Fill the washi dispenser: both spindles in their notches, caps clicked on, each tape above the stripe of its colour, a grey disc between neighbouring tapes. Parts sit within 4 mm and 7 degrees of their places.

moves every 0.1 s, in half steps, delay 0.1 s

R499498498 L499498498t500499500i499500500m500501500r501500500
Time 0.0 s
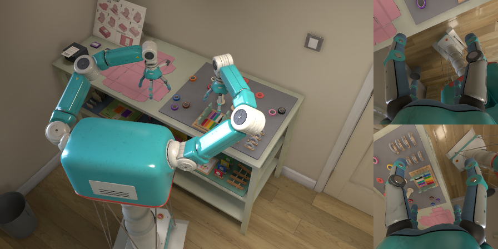C549 R529775519500600500401500517126t500427623i572500623m500572623r428500623e547729449 L452787558500600499598500482126t500573623i573500623m500427623r427500623e382747548

L499494498t500491500i491500500m500509500r509500500
L499492498t500488500i488500500m500512500r512500500
L499490498t500489500i489500500m500511500r511500500
Lt500492500i489500500m500511500r511500500
Lt500494500i489500500m500511500r511500500
Lt500495500i489500500m500511500r511500500
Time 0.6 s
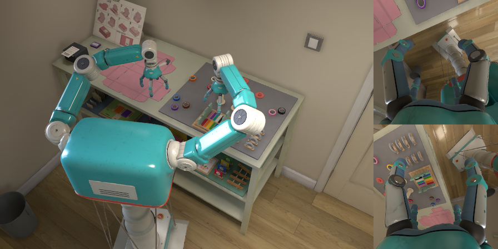C549 R529775519500600500401500517126t500427623i572500623m500572623r428500623e547729449 L452786558500600499598500482105t500559623i559500623m500441623r441500623e382746547

Lt500495500i489500500m500511500r511500500
Lt500494500i489500500m500511500r511500500
Lt500492500i489500500m500511500r511500500
L499496498t500491500i488500500m500512500r512500500
Lt500491500i495500500m500505500r505500500
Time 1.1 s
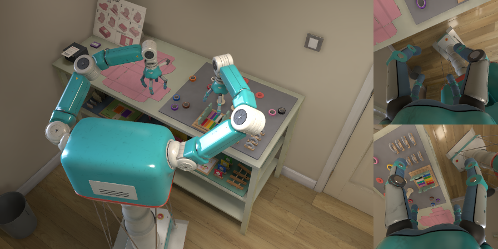C549 R529775519500600500401500517126t500427623i572500623m500572623r428500623e547729449 L452786558500600499598500482082t500551624i544500624m500456624r456500624e382746547

Lt500492500i495500500m500505500r505500500
Lt500489500i496500500m500504500r504500500
Lt500491498i483500496m500517496r517500496
Lt500496500i498500500m500502500r502500500
R499496498 Lt500498500i501500500m500499500r499500500
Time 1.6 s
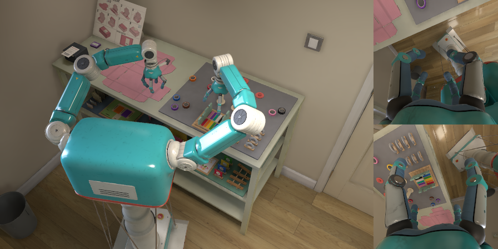C549 R529775519500600500401500517126t500427623i572500623m500572623r428500623e547729449 L452786558500600499598500482058t500537624i535500624m500466624r466500624e382746547

R499492498e495492497 L499498498
R499488498e491482496
R499484498e488474495 Le499492502
R499480498e489470497 L499500498e497490505
R499474498e489466497 Le497490505
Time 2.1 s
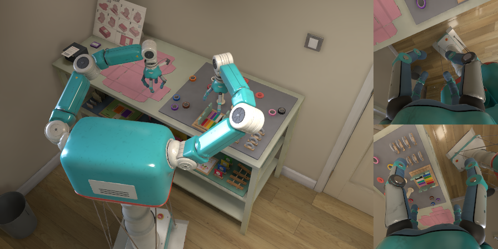C549 R529773519500600500401500517126t500427623i572500623m500572623r428500623e545726448 L452786558500600499598500482052t500533623i532500623m500468623r468500623e382745548

R499470498e489462497 Le497488505
R499466498e489458497 Le497484505
R499462498e489454497 Le496482507
R500460500e489452497 Le496482507
R500458500e489450497 Le498480507
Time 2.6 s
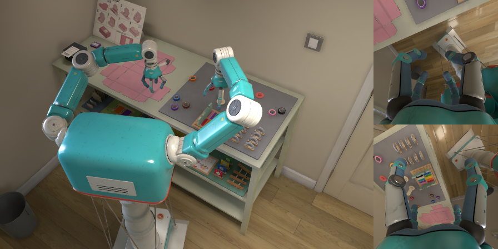C549 R529765519500600500401500517126t500427623i572500623m500572623r428500623e542715447 L452786557500600499598500482052t500533623i533500623m500467623r467500623e381741549

R499456498e489450497 Le498478507
R499456498e489450497 Le498478507
R499454498e489450499 Le498480507
R499454498e491450498 Le500480506
R499454498e491450498 L500498500e500480506
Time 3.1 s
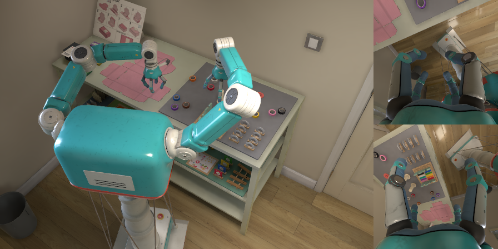C549 R529753519500600500401500517126t500427623i572500623m500572623r428500623e539701447 L452786557500600499598500482052t500533623i533500623m500467623r467500623e380735551

R499456498e491450498 Le499478504
R499458498e491452498 Le499478504
R499460498e494454500 Le499480504
R500462500e494458500 Le499484504
R500466500e492462500 Le501484504
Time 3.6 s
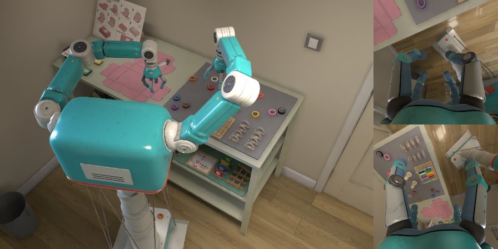C549 R529742519500600500401500517126t500427623i572500623m500572623r428500623e537688447 L452786557500600499598500482052t500533623i533500623m500467623r467500623e380729552

R499470498e491468498 Le501488502
R499474498e493472498 L499496498e501490502
R499478498e494476500 Le501490502
R499482498e496482499
R499488498e498490499 L500496500
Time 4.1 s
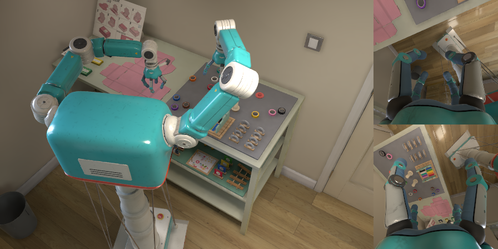C549 R529735519500600500401500517126t500427623i572500623m500572623r428500623e535680447 L452786557500600499598500482052t500533623i533500623m500467623r467500623e380726553

hold
hold
hold
B500500499
B500500495
B501500489
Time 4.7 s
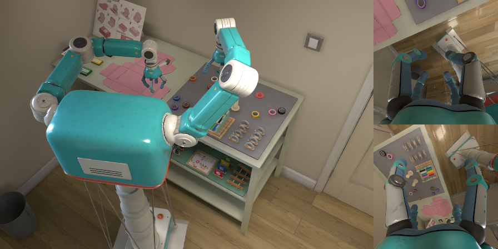C549 R529734519500600500401500517126t500427623i572500623m500572623r428500623e534678447 L452786557500600499598500482052t500533623i533500623m500467623r467500623e380725553

B502500483
B502499477
B503499472
R501496496 B503498467
B504497463
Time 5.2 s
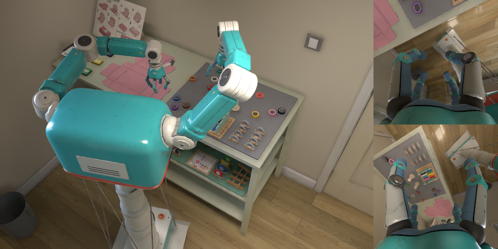C549 R532734513500600500403500523126t500427623i572500623m500572623r428500623e533678440 L458786556500600499597500476052t500533623i533500623m500467623r467500623e386725556

B504496459
L502498499 B505494456
R499498498 B505493452
B506491450
B506489448
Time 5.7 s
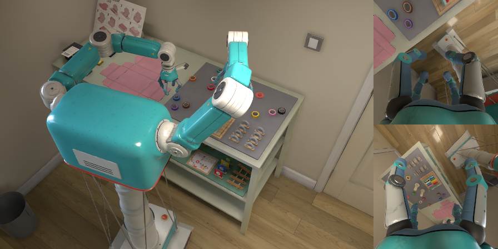C549 R539734496500600500408500540126t500427623i572500623m500572623r428500623e527678425 L473786551500600500592500460052t500533623i533500623m500467623r467500623e403725564

B506488445
B506486443
L499498498 B505484439
L501498498 B505482438
R499498498 B506479435
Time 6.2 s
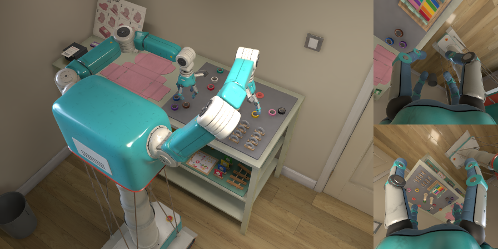C549 R544734474500600500419500559126t500427623i572500623m500572623r428500623e515678405 L492786543500600500581500441052t500533623i533500623m500467623r467500623e428725570

B508477432
B508475436
B509472436
R500498500 B510470435
B512468433
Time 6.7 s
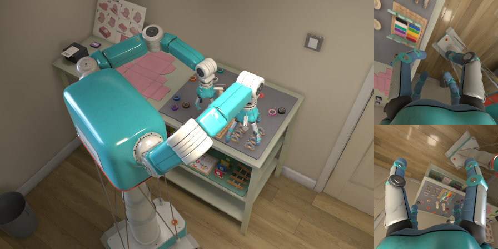C549 R541734440500600500442500582126t500427623i572500623m500572623r428500623e494678385 L515786521499600500557500418052t500533623i533500623m500467623r467500623e460725569

B514466434
R502498499 B515464433
B515463433
B514461433
B514458436
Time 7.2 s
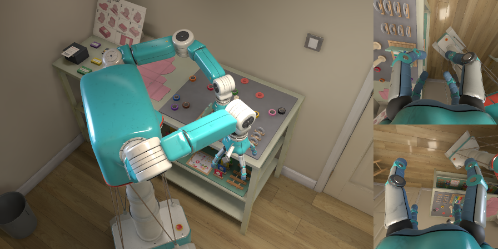C549 R530734409500600500471500596126t500427623i572500623m500572623r428500623e467679373 L530786495499600500528500404052t500533623i533500623m500467623r467500623e494725558

L501498498 B513456437
B512454437
B512452438
B512450441
B511448444
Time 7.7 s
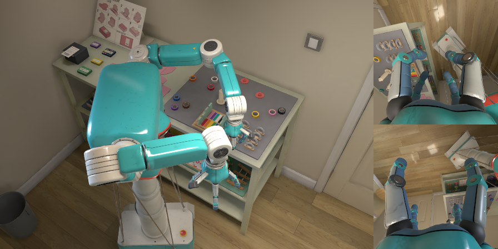C549 R512734386500600500502500600126t500427623i572500623m500572623r428500623e441679370 L538786467499600500498500400052t500533623i533500623m500467623r467500623e523725538

B510446446
B510444449
R500498500 B509442453
L500498500 B508440457
B506439460
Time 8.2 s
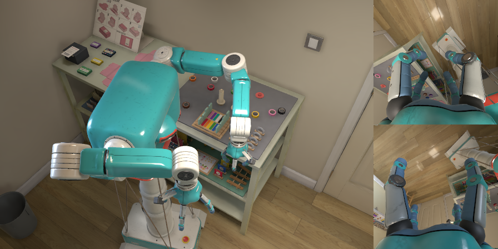C549 R494734371500600500526500597126t500427623i572500623m500572623r428500623e420679373 L539786444500600500473500404052t500533623i533500623m500467623r467500623e543725513

B506437465
B505435470
B504433473
B503432478
B502431483
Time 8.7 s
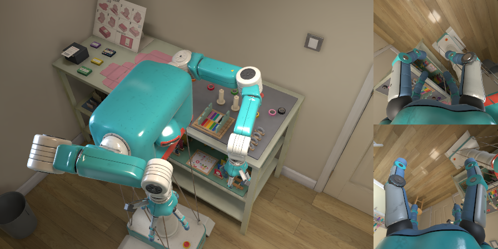C549 R475734362500600500547500588126t500427623i572500623m500572623r428500623e405679380 L536786422500600500452500412052t500533623i533500623m500467623r467500623e554725492

B501429489
B500428494
B499427499
B498426505
R497496503 L497496505 B498426508
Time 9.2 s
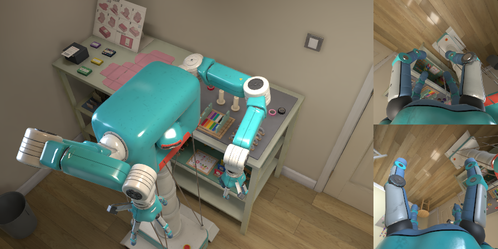C549 R466734358500600500556500583126t500427623i572500623m500572623r428500623e398679384 L533786412499600501443500418052t500533623i533500623m500467623r467500623e558725480

R499496504 B496426499
B491428479
B483429477
B471430477
R490494507 B459431477
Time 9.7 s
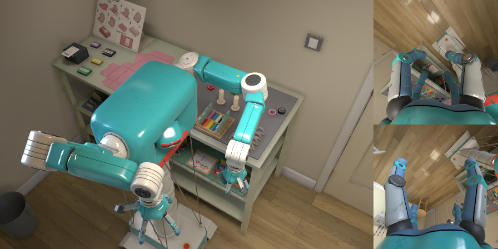C549 R470734360500600500552500585126t500427623i572500623m500572623r428500623e400678383 L533786418499600501447500415052t500533623i533500623m500467623r467500623e555725487

B449432476
L494496502 B441433476
B438434477
B437435477
B441436477
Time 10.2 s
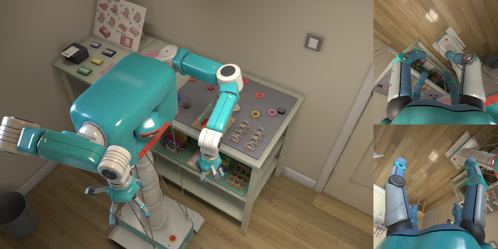C549 R449734373500600500552500585126t500427623i572500623m500572623r428500623e377678397 L513786430499600500447500415052t500533623i533500623m500467623r467500623e532725501

B448436477
L502498499 B459437477
B472437477
B486437477
hold
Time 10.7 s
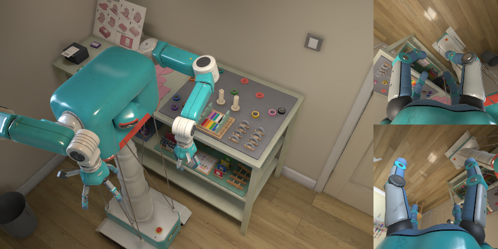C549 R425734387500600499552500585126t500427623i572500623m500572623r428500623e358678409 L490785445500600500447500415052t500533623i533500623m500467623r467500623e513725513

hold
hold
R501496504
hold
R501498502
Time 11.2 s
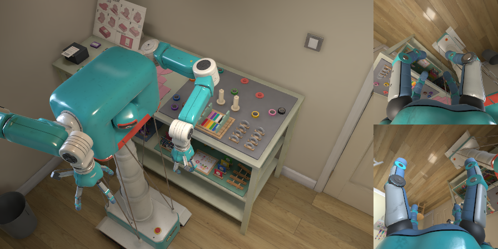C549 R424734386500600500554500584126t500427623i572500623m500572623r428500623e356678410 L489786443500600501446500416052t500533623i533500623m500467623r467500623e512725511

hold
hold
hold
L506500500 B499500503
hold
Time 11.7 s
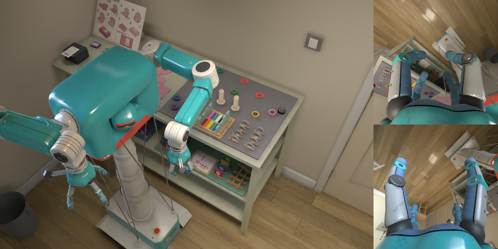C549 R417734386500600500558500581126t500427623i572500623m500572623r428500623e351678413 L485785439500600500441500419052t500533623i533500623m500467623r467500623e513725506

R488496503 L486498502499504502500
R490496503 L493496504499500504500
R506498500 L502504508499500511500e516520512
L503504510499502513500e518532514
L496504509498504515500e518534514
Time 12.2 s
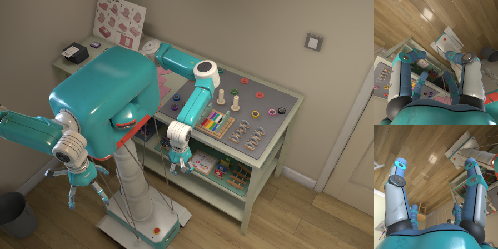C549 R417734387500600500558500581126t500427623i572500623m500572623r428500623e351678414 L485786439497600500441498419052t500533623i533500623m500467623r467500623e514727507

R490498503 L492502508497506518500e519536515
L497504511497504519500e523546523
R501496502e500500500 L506506515496504522500e523550525
R500498500 L510508514494504524500e523554529
L511508518493504527500e525560537
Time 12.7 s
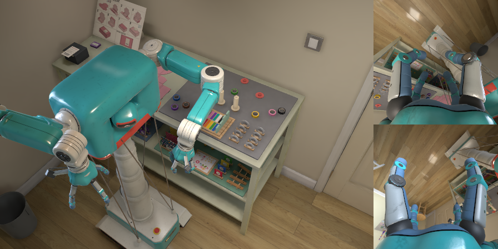C549 R417734387500600500558500581126t500427623i572500623m500572623r428500623e350678414 L484788442481598498439486422052t500533623i533500623m500467623r467500623e520738512

L516504520491502527500e524560543
L524510527489500528500e522572548
L533510530487498527500e519574555
L539514535487496527500e515578560
L544516540485494527500e510578566
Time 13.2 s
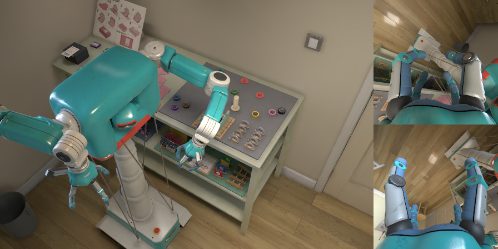C549 R418734387500600500558500581126t500427623i572500623m500572623r428500623e350679414 L490791448454588489445462425052t500533623i533500623m500467623r467500623e526756525

L551520548484494525500e504578574
L557526557483492521500e497578580
L564532565485488519500e491576586
L567536575484486517500e484572592
L567540585485484514500e477568596
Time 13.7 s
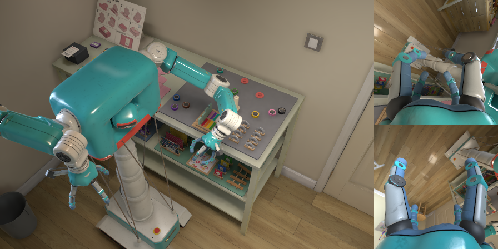C549 R418734387500600500558500581126t500427623i572500623m500572623r428500623e350678414 L504797461438573472462441429052t500533623i533500623m500467623r467500623e526777545

L564544596486482510500e470562600
L563546607487480506500e465556603
L560546618490480503500e457548606
L554548628494480500500e452538603
L548546634495480497500e447528602
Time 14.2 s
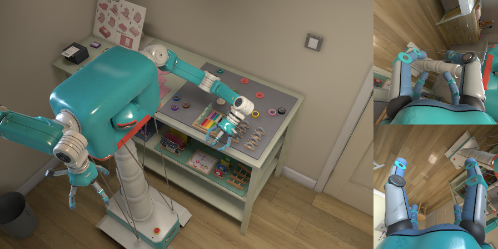C549 R417734387500600500558500581126t500427623i572500623m500572623r428500623e350679414 L522809488439563452479429432052t500533623i533500623m500467623r467500623e517793573

L540544643498482494500e444518603
L531538647502482491500e441508600
L522530647506484490500e439500594
L514524648509486489500e440492589
L507516645511488489500e439484586
